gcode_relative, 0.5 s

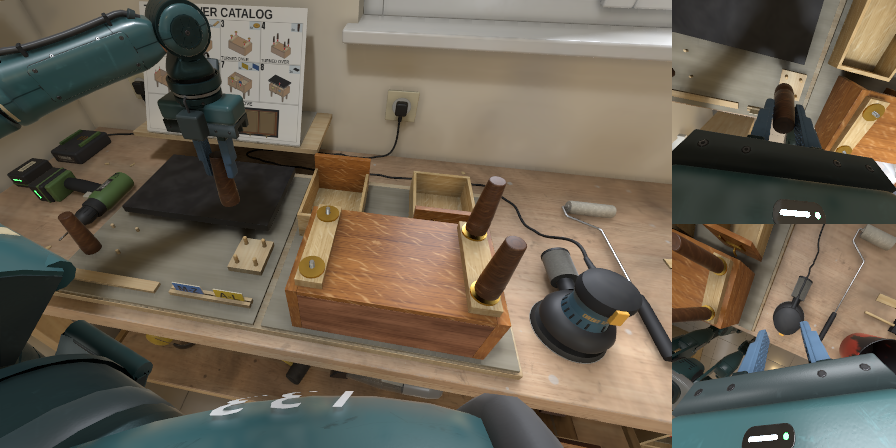R 534 -226 311, 18 24 -95, 79 -61 -1, 44. L 413 404 232, -1 1 -100, 27 -96 -1, 27. Base. Head 26 45. Camera 102 36 540, 63 31 -71, 44 -90 0

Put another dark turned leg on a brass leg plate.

T2 G91 G1 X29.2 Y-105.5 Z30.7 A0.0 B0.0 C0.0 S0.3
